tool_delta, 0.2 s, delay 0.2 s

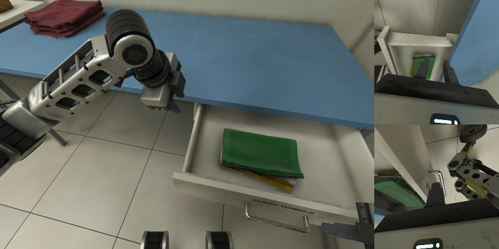R 332 460 51, -33 91 25, -22 19 -96, 0. L -25 309 318, 29 91 31, 21 -38 90, 34. Base. Head 0 52. Camera 1221, 0 79 62, 100 0 0

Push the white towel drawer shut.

R504505519515501495500 L500500500 B500500500
